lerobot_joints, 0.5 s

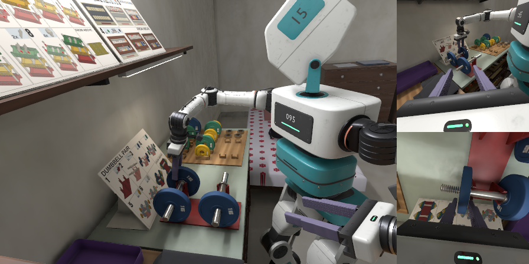R joints 96 38 -95 91 83 -87 82, 547 -218 139, 17 -10 -98, 49 87 -1, 36. L joints 80 116 -86 123 -16 60 -88, 325 285 285, 36 -88 -30, -93 -38 0, 64. Torso joints 353. Base. Camera 638 640 695, -22 -89 -40, -96 28 -10
{"right_j1.pos": 95.8, "right_j2.pos": 38.1, "right_j3.pos": -95.4, "right_j4.pos": 90.7, "right_j5.pos": 83.5, "right_j6.pos": -86.9, "right_j7.pos": 82.0, "right_grip.pos": 28, "left_j1.pos": 80.0, "left_j2.pos": 116.1, "left_j3.pos": -86.3, "left_j4.pos": 122.9, "left_j5.pos": -15.7, "left_j6.pos": 60.2, "left_j7.pos": -87.6, "left_grip.pos": 50, "t1.pos": 352.8, "forward.pos": 0.0, "left.pos": 0.0, "turn_left.pos": 0.0}

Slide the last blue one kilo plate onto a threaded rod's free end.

{"right_j1.pos": 101.4, "right_j2.pos": 39.9, "right_j3.pos": -91.3, "right_j4.pos": 93.2, "right_j5.pos": 87.7, "right_j6.pos": -94.3, "right_j7.pos": 82.1, "right_grip.pos": 37, "left_j1.pos": 80.0, "left_j2.pos": 116.1, "left_j3.pos": -86.2, "left_j4.pos": 122.9, "left_j5.pos": -15.7, "left_j6.pos": 60.2, "left_j7.pos": -87.5, "left_grip.pos": 50, "t1.pos": 352.7, "forward.pos": 0.0, "left.pos": -0.1, "turn_left.pos": 0.0}
